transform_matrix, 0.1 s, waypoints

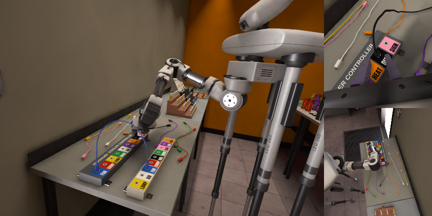R 675 -103 82, 17 -68 -71, -97 -25 1, 32. Base. Camera 741 717 449, -20 -94 -27, -98 19 8
matrix: 0.180 -0.968 0.172 0.675 -0.685 -0.249 -0.685 -0.103 0.706 0.006 -0.708 0.082; gripper: 0.032
base: 0.000 0.000 0.000

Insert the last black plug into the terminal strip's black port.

matrix: 0.270 -0.954 0.128 0.658 -0.675 -0.283 -0.681 -0.090 0.686 0.097 -0.721 0.110
